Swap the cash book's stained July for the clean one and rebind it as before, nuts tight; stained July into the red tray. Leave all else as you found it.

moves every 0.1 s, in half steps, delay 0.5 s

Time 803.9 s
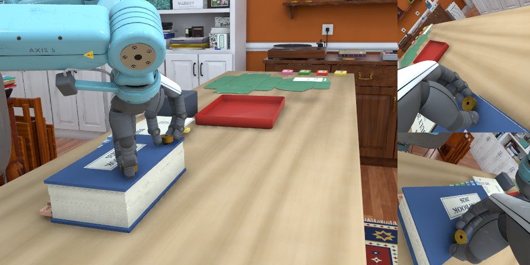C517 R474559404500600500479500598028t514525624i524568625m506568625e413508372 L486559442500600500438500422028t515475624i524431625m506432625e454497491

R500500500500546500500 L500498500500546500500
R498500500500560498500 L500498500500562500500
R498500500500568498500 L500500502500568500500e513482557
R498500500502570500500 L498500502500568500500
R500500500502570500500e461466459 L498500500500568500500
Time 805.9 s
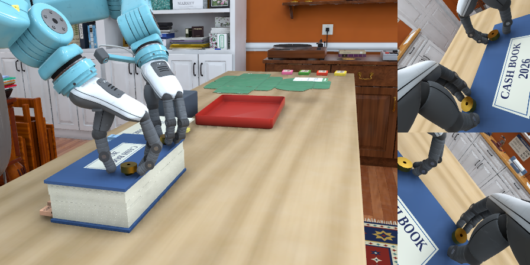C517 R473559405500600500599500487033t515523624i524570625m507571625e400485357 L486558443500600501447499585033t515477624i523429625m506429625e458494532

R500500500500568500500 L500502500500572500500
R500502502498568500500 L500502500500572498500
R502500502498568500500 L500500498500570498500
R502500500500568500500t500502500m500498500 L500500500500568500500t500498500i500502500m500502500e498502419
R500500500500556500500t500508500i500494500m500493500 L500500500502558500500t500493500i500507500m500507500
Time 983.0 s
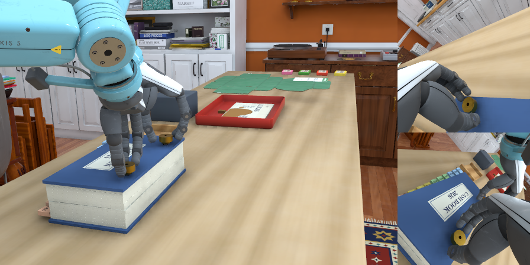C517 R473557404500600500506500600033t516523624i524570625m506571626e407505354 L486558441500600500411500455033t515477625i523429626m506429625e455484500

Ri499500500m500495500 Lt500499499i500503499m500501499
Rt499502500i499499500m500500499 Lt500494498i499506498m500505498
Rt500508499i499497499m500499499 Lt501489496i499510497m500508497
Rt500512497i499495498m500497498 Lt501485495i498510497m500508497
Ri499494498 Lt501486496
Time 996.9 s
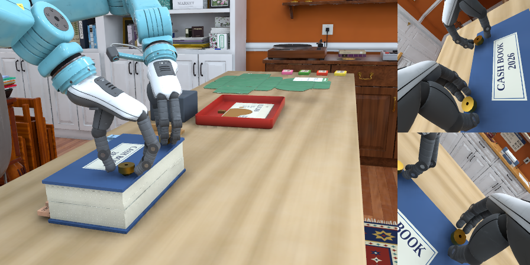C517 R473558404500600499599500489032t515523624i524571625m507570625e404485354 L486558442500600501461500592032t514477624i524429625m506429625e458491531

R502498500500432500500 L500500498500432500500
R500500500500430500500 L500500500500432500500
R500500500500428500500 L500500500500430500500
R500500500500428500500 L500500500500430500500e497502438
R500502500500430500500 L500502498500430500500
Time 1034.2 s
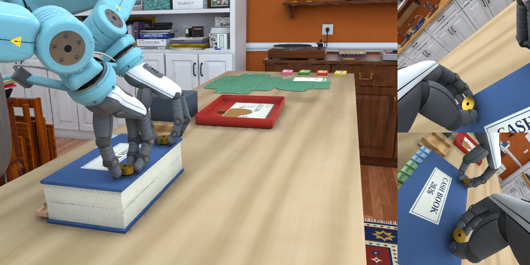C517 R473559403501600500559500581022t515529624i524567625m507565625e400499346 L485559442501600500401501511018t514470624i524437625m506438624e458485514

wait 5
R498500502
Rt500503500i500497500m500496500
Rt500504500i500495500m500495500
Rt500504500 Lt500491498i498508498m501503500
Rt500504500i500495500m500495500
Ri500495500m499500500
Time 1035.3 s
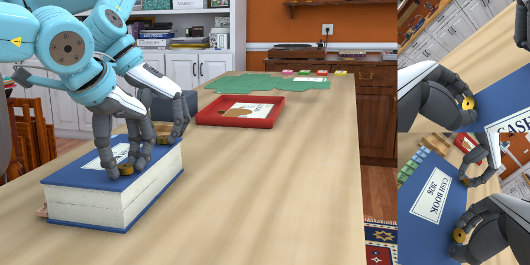C517 R473559403501600500559500581030t515524624i524570625m507570625e400499346 L485559442501600500401501511018t514470624i524437625m506438624e458485514

Rt500503500i499500500 L500500500
Rt500502499i499498499m500498499
Rt500505499i499496499m500495499
Rt500503499m500496499
Rt500504499
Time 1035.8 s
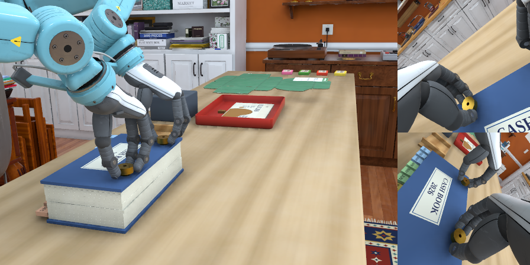C517 R473559404501600500559500581022t515529624i524565625m507565625e400499346 L485559442501600500401501511018t514470624i523437625m507438625e458485514

Rt501506499i499496499m500497499
Rm500496499
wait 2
Rt501509497i499494498m500495498 Lt501487496i499509497m499504498
Rt501516495i499491497m500492497 Lt502481494i499512496m499507497
Rt502518494i499490497m500490496 Lt502480494
Rt501519494i498489497m499489496 Li498513496m500507497
L500500500498502500500
Rt501520493i498488496 L500500500500508500500
L500500500500518500500
Rt502521493 L500500498500526500500
L500500500500532500500e500498524
Rt502522492i497488496 L500500500500536500500
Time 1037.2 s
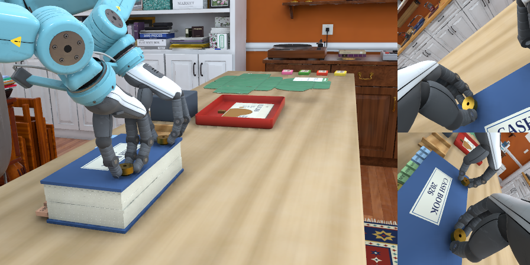C517 R473559403501600500559500581017t516531624i524563625m506563625e400499346 L485559442501600500401501511017t514469624i524437625m507438625e458485514

Ri497487496m500490496 L500500498500536500500t502478492i498514495m499508497
L500500498500536500500t502475490i497516494m499509496
L500500498500536500500t502472489i497517494m499510496
Rt502523491 L498500498500536500500i497518493e497498523
Rt502524491i497486495m501489495 L498498498498536500500t501472489
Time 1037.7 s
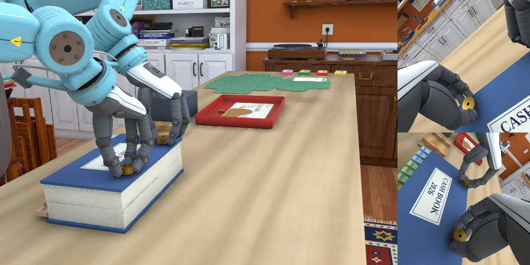C517 R473559403501600500559500581016t515531624i525563625m505562625e400499346 L485559442501600500404501529017t515470624i524437626m507438624e458485518

L498500498500538502500t500472489
L498500498500538502500
Rt502525490 L498500498500536500500
L496500499500534500500
Rt502526490i498485495m499488495 L496500499500528500500t497473489m500507497
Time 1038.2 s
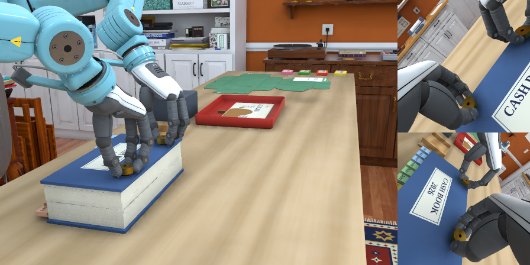C517 R473559403501600500559500581016t515532624i524563626m505562625e400499346 L485559442501600500419501558016t517469624i523437626m506440624e457486525

Rt502526489 L495498497500520500500e500500500
Rt502527489i497485494m499488494 L498498498
L498498498500504502500t495474489m501508496
hold
hold
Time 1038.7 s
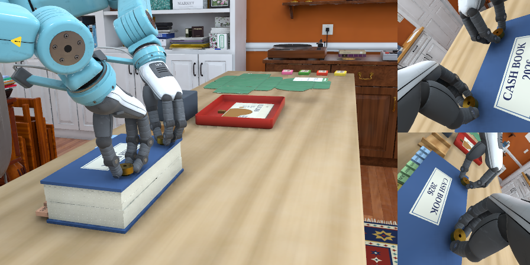C517 R473559403501600500559500581016t515531624i524563626m506562625e400499346 L486559442501600500442500581015t519469624i523436626m505441624e457487529

L497498496500508500500t494474489
L497498496500512500500
L497498496500514500500
L497498496500514500500t493474489
L497498496498510500500
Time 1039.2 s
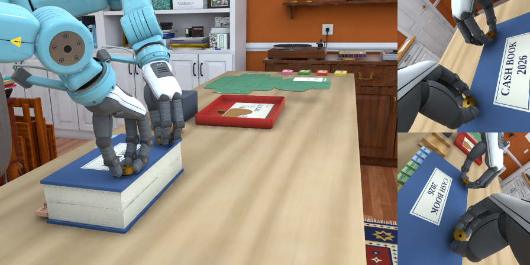C517 R473559404501600500559500581015t515532624i524562625m505561625e400499346 L485559442500600500449500586015t519468624i524436626m505441624e457487530

hold
hold
L497496496500508500500t492474489m501507497
L497496496500514500500
L497496496500514502500
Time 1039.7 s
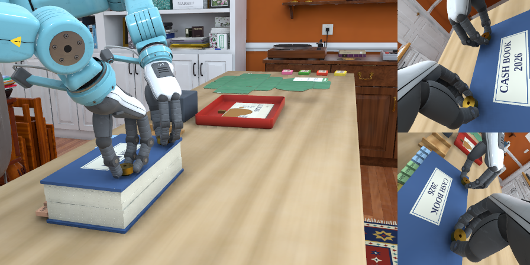C517 R473559404501600500559500581015t515532624i524562625m505561625e400499346 L486559442501600500457500590015t518468624i524436626m505441624e457488531

L495496497500514502500
L495496497500510500500
hold
Lt506477492i497522492m500507497
Lt513486495i498515495m499508496
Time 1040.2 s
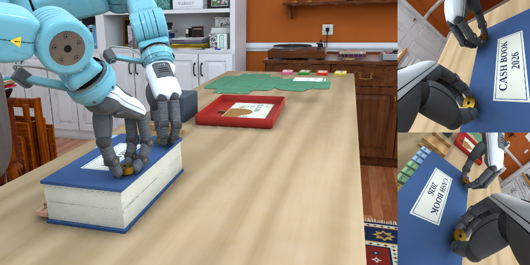C517 R473559404501600500559500581015t515532624i524562625m505561625e400499346 L486559442501600499462501593015t517469624i524436626m506441624e458490531

L499502504502502502500m498511495
L499504506502506502500t510490497i498511496m498511495e500500500
L497506505502510502500t509494499i498510497m499510496
L497506505502512502500t508498500i499508497m500508497
L497506505502512502500t508501502i499507498m500507498
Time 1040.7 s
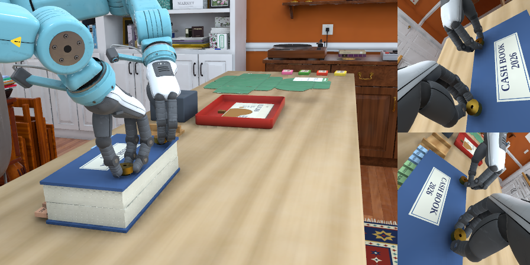C517 R473559404501600500559500581015t515532624i524563625m505562625e400499346 L485558441501600499469501595000t506451617i523444624m507443624e458491531

L495508507502508502500t508504503i499505499m499505499
L495508507t507506504i499504500m499504499
Lt507508504i499503499
Lt507509504i499503499m500503499
Lt507510504i499502499
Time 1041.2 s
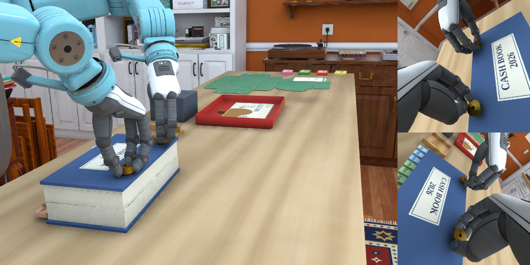C517 R473559404501600500559500581015t515532624i524563625m505562625e400499346 L486558441501600499475501597000t508451619i524445625m507442625e458492531

L495512507502506502500m500502499
L495514507502512502500t507510504i500502499
Ri497483494m501488495 L495516507503512504500t507510504
L495516507503512504500t506510504
hold
Lt506510504
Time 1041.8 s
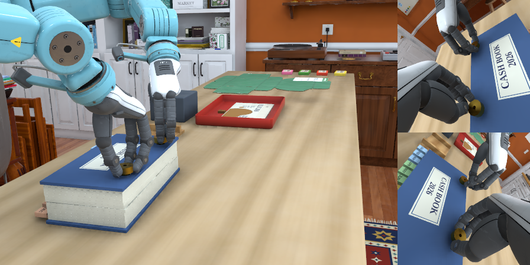C517 R473559404501600500559500581015t515532624i524563625m505562625e400499346 L486558441501600499479502598000t508452620i524444626m507442626e458493531

Li499502500
hold
Rt502523491i496485495m499489495 L493514507
Rt501519493i496488496m499491496 L493514507505500503500
Rt501516495i497489497m500493498 L493512507
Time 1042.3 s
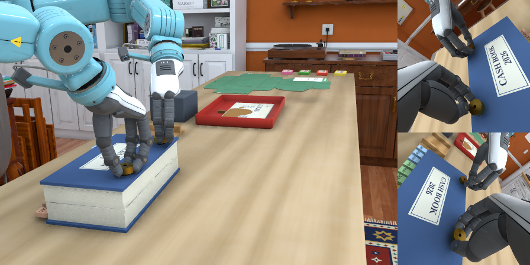C517 R473559404501600500559500581015t515532624i525563625m507562625e400499346 L486558441502600498489502599000t509453620i524443626m507442626e459496531

Rt501513496i497490497m500494498 L495508507t506511504
Rt501512496i498490497m500494498 L495502507
Rt500511497i498491497m500495498 L495498505
Rt500508498i498493498m500496499 L495496505
Rt500503499i499498499m500499499 L495492505
Rt500500499i500501500m500501500 L494490503t504505502
Rt500499500i500501500m500501500 L496492501i500498499m500498500
Rt500498500i500502500m500502500 L500492500t501503501i500496500m500497501
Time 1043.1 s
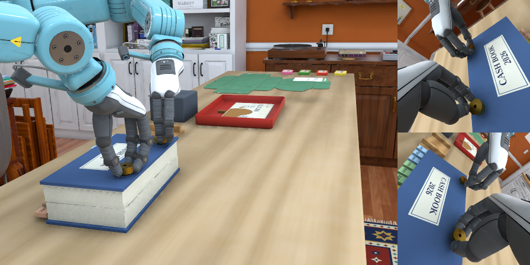C517 R473559404501600500559500581017t515532624i524564626m506563625e400499346 L486557441501600499489501599000t509455621i524442626m507443625e459496531

Rt500498500i499502500m500502500 L500494500t500508500i500490500m500491500
Rt500495500i499505500m500506500 L500496500t500513500i500486500m500487500
R500500500t500489500i499510499m500511500 Lt500517500i500483500m500484500
Rt500488501i499512499m500512500 Lt500514500i500486500m500486500
Ri500507500 Lt500509500
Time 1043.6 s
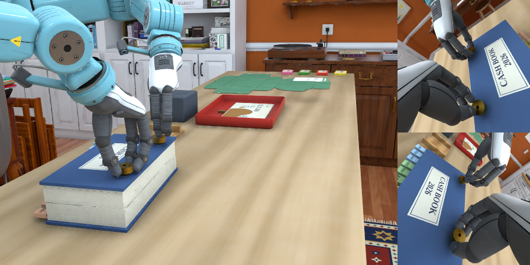C517 R473559404501600500559500581020t515530624i525566626m506564626e400499346 L485555441501600500489501599004t515464624i523445625m507443625e458495531

Rt500495500i500502500
hold
hold
hold
R500498500
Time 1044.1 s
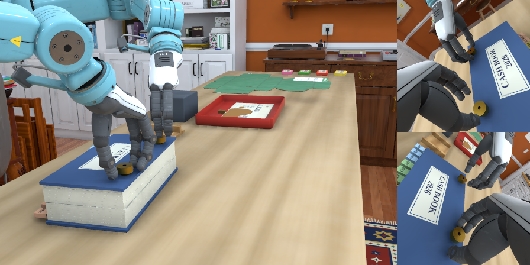C517 R473559403501600500559500581041t515520624i524576625m506575626e400499346 L485554441500600500489500599040t515480625i523425625m507425625e458494531

R500492500
R500482500
R500476500500502500500
R500472500500508500500
R500476500500522500500
R500484500500536500500
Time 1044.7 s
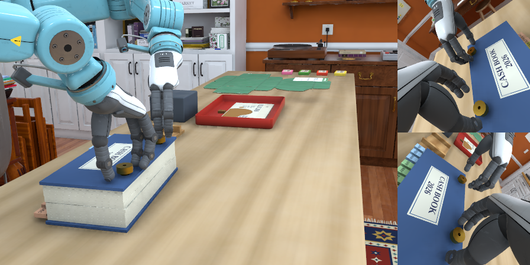C517 R473558404501600500559500581048t515515624i524579625m506579626e400499346 L485554441500600500489500599048t515485624i523422625m507421625e458494531

R500492500500550502500e490452503
R500498500500558502500e496442513
R500500502500562500500
R500500502500564500500
R500500500500566500500 L500498500500498500500
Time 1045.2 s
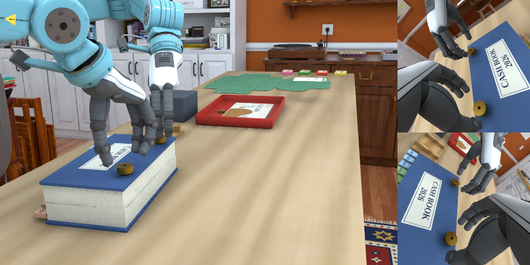C517 R473553404501600499565500576048t515515624i524579625m506579626e399495346 L485554441500600500489500599048t515485624i523422625m507421625e458494531

R500500500500566500500 L500496500500492500500
R500500500500562500500 L500496500502486502500e497480496
R500498500500556500500 L500498500502480502500
R500498500500544500500 L500498500502482502500
R500500502500530500500 L500500500502486502500
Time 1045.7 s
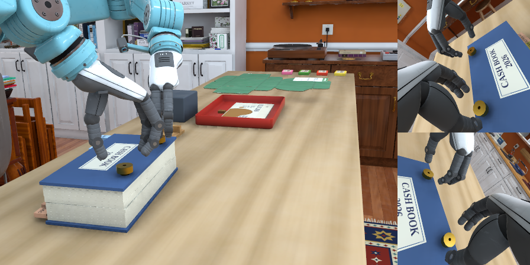C517 R473552404500600499594501533048t515515624i524579625m506579626e398482349 L485554441500600500489500599048t515485624i523422625m507421625e458494531

R500500500500514500500
hold
R500500500
hold
hold
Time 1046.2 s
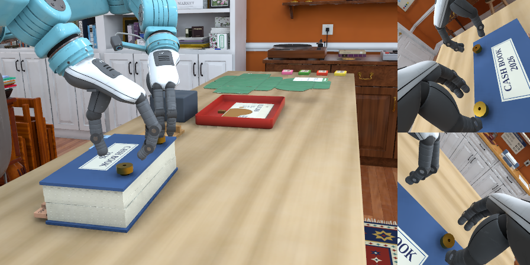C517 R473552403499600499598500481048t515515624i524579625m506579626e403479356 L485553442499600501476499597048t515485624i523422625m507421625e458490531

hold
L496500503
L493500505
R498502502 L489500508
R496502503 L487502510
R496502503 L487502510
L491500507
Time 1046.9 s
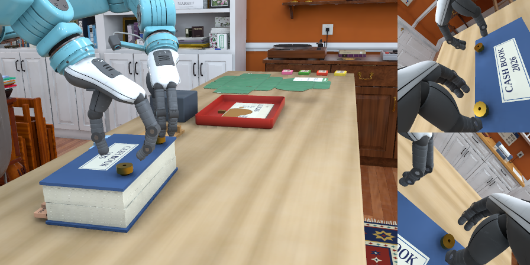C517 R473552404499600499597500475048t515515624i524579625m506579626e404478357 L485553441499600502473498596048t515485624i523422625m507421625e458489531

hold
hold
hold
R498506502 L500506502
R498510502 L500510502
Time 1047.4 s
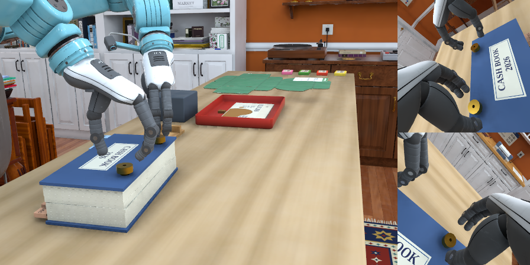C517 R472552404499600499597500475048t515515624i524579625m506579626e404478357 L482554444499600502473498596048t515485624i523422625m507421625e457489533

R498516502 L500516502
R498518502e505504503 L500518500e501502496
R498520500e505504503 L498520500e501502496
R498518500 L498518500e501502496
R498516500 L500516500
R500512500 L500512500
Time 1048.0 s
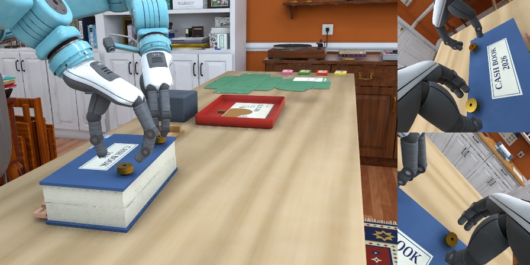C517 R472553404499600499597500475048t515515624i524579625m506579626e404479357 L482555444499600502474498596048t515485624i523422625m507421625e457489534

hold
L500506502
Li501499500
Lm499500501
Rt500504500i500497500m500497500 Lt500496500i500502500m499502501
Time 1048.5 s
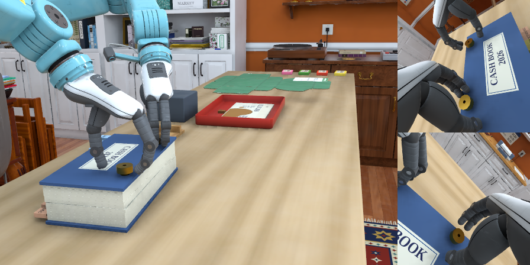C517 R472558404499600499597501475048t515515624i524579625m506579626e405481358 L482559444499600502473498596048t515485624i523422625m507422625e457490533

Rt500509500i500492500m500491500 Lt500490500i500508500m500508500
Rt500512500i500488500m500488500 Lt500488500i500511500m500512500
Rt500511500i500488500m500487499 Lt500488500i500511500m500512500
Rt500510500i500489500m500494499 Lt500490500i500511500m500512500
Rt500502500i499500500m500495500 Lt500499499i500499500m500500499
Rt500503500i500502499m500501500 Lt501498498i499499499m500501498
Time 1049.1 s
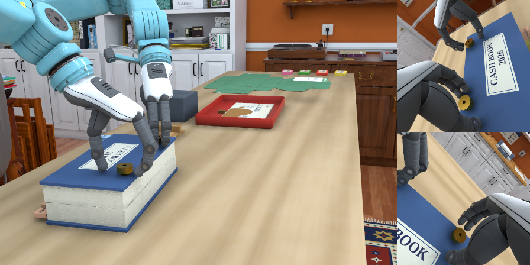C517 R472558404499600499597500475045t515517624i524577625m506577626e405481358 L482560444499600501474499596045t515483625i524423625m506423625e457490533

Rt500500499i499496499m500499500 Lt501495497i499501498m500502498
Rt501505499i500492499m500497499
Lt501494499i499505499m500506499
Rt501505499m500497499
Rt501506498i499493498m500497498
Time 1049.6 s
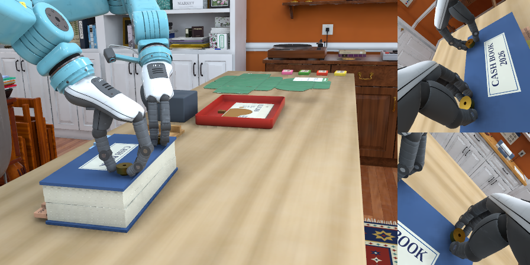C517 R472558404499600499597500475021t515530624i524566626m506565626e405481358 L482559444499600501474499596022t515470624i524434626m507432625e457490533

Rt501507498m500496498 Lt500496499i500505499m499506498
Rt501508498i498492498 Lt500495499m499507499
Rt501509498
hold
hold
Lm500506498
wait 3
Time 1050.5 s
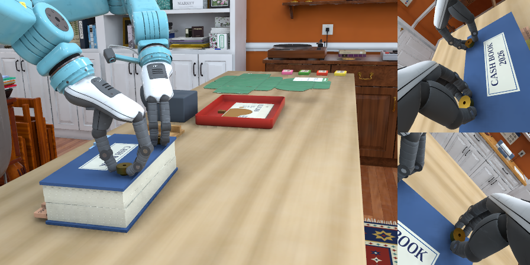C517 R472558404500600499597500475018t515532624i524565626m506564625e405481358 L482560444499600501474499596018t516466623i524434625m506432625e457490533

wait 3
L499500504t500497499i499502500m500503499
L499494504t500501500i500501500m500501500
Li500499500m500499500
Lt500502500i500499499m500499499
Lt500503500i500498499m500499499
L500498502i500499500
L504498499
L508500497
hold
Lt500504501m500501500
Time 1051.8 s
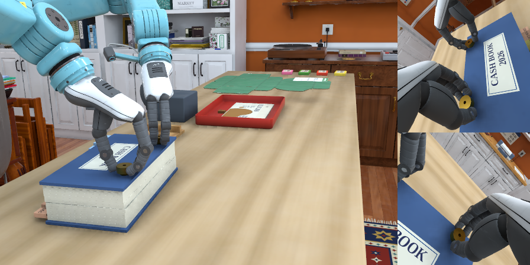C517 R472558404499600499597500475018t515532624i524565626m506564625e405481358 L482559444499600502473498596022t516467623i524432625m506429625e457490533

hold
Lt499499501i499504500m500504500
Li499509501m500509501
Li500504500m500509500
Lt500497500i500498500m500499500
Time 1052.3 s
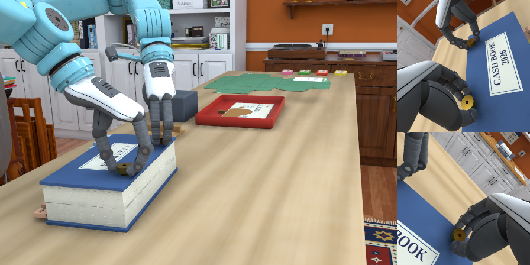C517 R472558404499600499597500475018t515532624i524565626m506564625e405481358 L483559444499600502473498596026t516471623i524431625m506429625e457490533

Lt500499500i500504499m500501499
Lt501494498i499507498m500504498
Lt501492497i499510498m500507498
Lt501491497
Lt501490497
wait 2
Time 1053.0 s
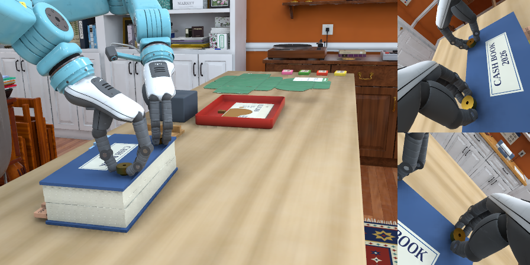C517 R472558404499600499597500475018t515532624i524565626m506564625e405481358 L483559444499600502474498596021t515469624i524434626m506434625e457490533

hold
hold
Rt502508497i499491497m500497499
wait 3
R498500502500508500500t503516495i498488496m500494498 L498498502500490500500t502483495i498512497m500509497
R498500502500518500500t504525490i497483494m499489496 L498496502500480500500t503474490i497516494m499514494
R498500502500526500500t504526490 L498496502500476500500i497517494
R498500502500534500500i497482494m500489496 L500496502500478500500t504474489m499515493
R500500502500538500500 L500496502502486500500
R500500502500538500500m500489496e519494533
R500500502500538500500i496483494 Lm500516493
R498500502500538500500t507526489
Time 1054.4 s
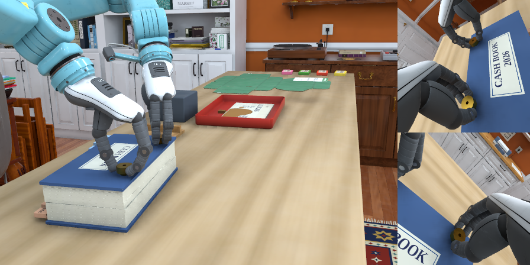C517 R472559404499600499595500469016t515532623i525564625m506563625e406481359 L483559444499600502467498594017t515468624i525436626m506435625e457489532

R498500502500538500500
R500500502498538500500
R500500502498538500500e518518524
R500500500500536500500t510526490m499488495
R500498500500538500500e515520520
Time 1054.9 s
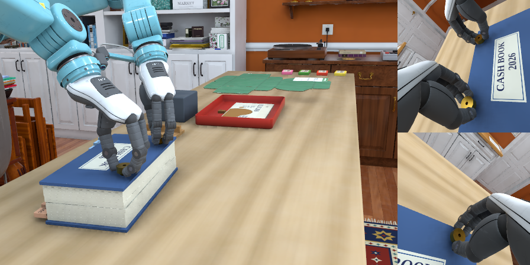C517 R472559405500600500580500440016t512533623i525563625m507563625e411481366 L482559443498600502457497590016t515467623i525437625m506435625e457486531

R500498500500538500500t513525489i496483494
R500500500500530500500
R500500500498522500500
R500498500498512500500t514526489m500490496
hold
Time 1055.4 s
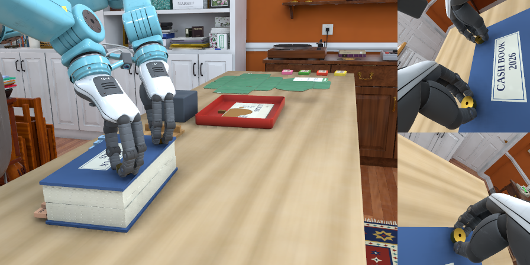C517 R472559405499600500556500417014t510533623i525563625m506563625e415484372 L482559443498600502457497590016t515467623i525437625m507435625e457486531

hold
R498500498500506500500
R498498498500512500500 Lt505474490
R500498498500516500500t507526489m500489495
R500498498500514500500
